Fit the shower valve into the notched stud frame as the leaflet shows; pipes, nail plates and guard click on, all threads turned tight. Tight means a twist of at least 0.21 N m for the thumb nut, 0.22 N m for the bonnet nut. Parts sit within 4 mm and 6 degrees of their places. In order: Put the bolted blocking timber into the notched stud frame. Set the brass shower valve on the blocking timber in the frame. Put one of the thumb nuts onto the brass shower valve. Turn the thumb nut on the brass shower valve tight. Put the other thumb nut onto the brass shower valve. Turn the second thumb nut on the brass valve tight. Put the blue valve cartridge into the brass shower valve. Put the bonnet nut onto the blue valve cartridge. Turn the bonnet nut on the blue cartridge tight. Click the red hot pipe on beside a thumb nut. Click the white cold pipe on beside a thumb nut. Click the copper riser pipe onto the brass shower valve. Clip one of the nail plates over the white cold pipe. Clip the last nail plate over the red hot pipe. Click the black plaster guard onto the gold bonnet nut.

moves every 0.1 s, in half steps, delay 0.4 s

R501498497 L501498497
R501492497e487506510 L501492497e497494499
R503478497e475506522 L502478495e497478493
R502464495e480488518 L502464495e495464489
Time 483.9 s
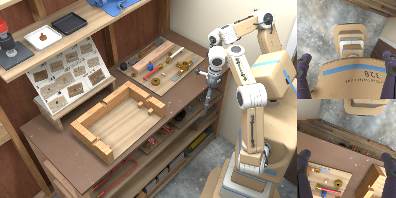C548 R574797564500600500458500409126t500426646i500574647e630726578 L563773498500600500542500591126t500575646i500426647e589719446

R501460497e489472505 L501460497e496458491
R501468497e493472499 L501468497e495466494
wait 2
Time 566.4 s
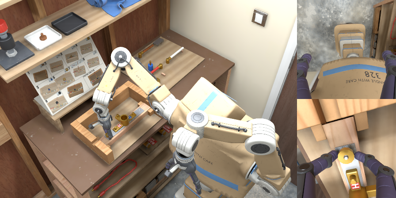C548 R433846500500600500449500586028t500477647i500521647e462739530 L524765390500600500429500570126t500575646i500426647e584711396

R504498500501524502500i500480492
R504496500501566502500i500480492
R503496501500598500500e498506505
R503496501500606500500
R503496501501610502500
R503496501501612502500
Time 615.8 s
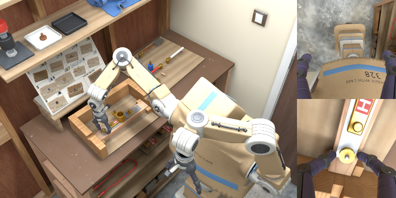C548 R426846508499600500585500447037t500473646i500527647e463747538 L524765390500600500429500570126t500575646i500426647e584710396

Rt500505500
Rt500511496i500481493
Rt500522489i500463482
Rt500531482i500452470
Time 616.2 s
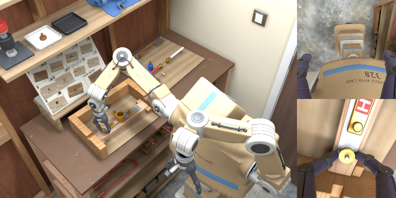C548 R426846508499600500585500447025t500479646i500521647e463747538 L524765390500600500429500570126t500575646i500426647e584710396

Ri500454471
Rt500531483
hold
hold
hold
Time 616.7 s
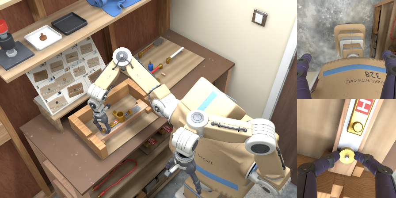C548 R426846508500600500585500447021t500482645i500519646e462747538 L524765390500600500429500570126t500575646i500426647e584710396

R504496500500536500500
R504496500500570500500
R504496500500584500500e496510502
R504496500500586500500
R504494500500588500500
R502496499500584500500
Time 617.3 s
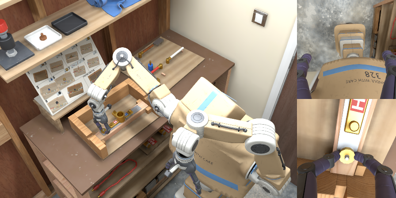C548 R426846508500600500569500428021t500482645i500519646e462748539 L524765390500600500429500570126t500575646i500426647e584710396

R502496499500574500500
R502494499500566500500
R502496499500560500500
R502496499500558500500
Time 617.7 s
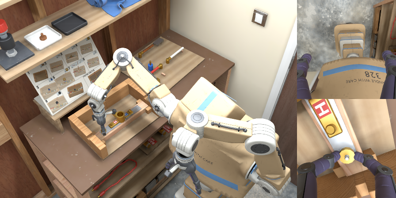C548 R426846508500600500514500401021t500482645i500519646e462750540 L524765390500600500429500570126t500575646i500426647e584710396

R502494499500558500500
R502494499500556500500
R502496499500534500500
R503494501501512502500
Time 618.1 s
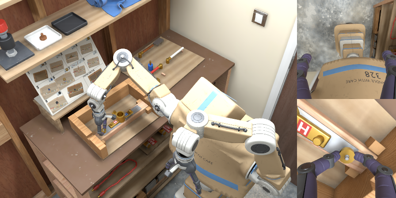C548 R426846508500600500469500405021t500482645i500519646e462752541 L524765390500600500429500570126t500575646i500426647e584710396

hold
R502496499500500500500
hold
hold
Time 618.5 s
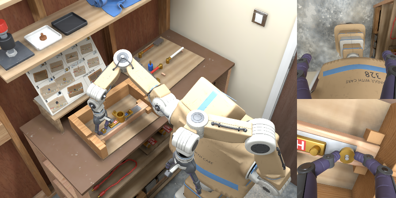C548 R426846508500600500445500417021t500482645i500519646e462753541 L524765390500600500429500570126t500575646i500426647e584711396

R502494499500516500500
R502494499500532500500
R502494499500540500500
R503494501501538502500
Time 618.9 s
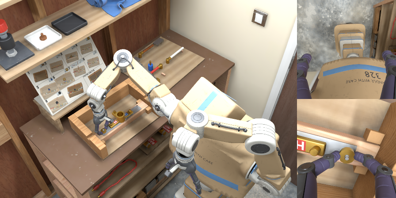C548 R426846508500600500445500417021t500482645i500519646e462753541 L524765390500600500429500570126t500575646i500426647e584711396

R503496501501524502500
hold
R502494499500502500500
hold
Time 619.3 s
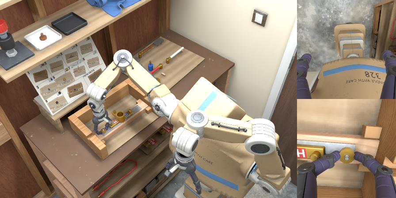C548 R426846508500600500425500434021t500482645i500519646e462754542 L524765390500600500429500570126t500575646i500426647e584711396

hold
R502494499500516500500
R503494501500532500500
R503494501498540501500
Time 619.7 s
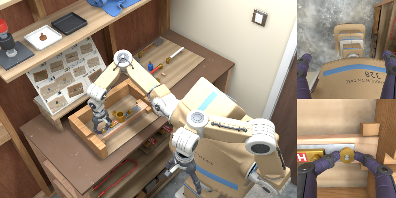C548 R426846508500600500422500437021t500482645i500519646e462754542 L524765390500600500429500570126t500575646i500426647e584711396

R502494499500538500500
R502494499500524500500
R503494501501510502500
hold
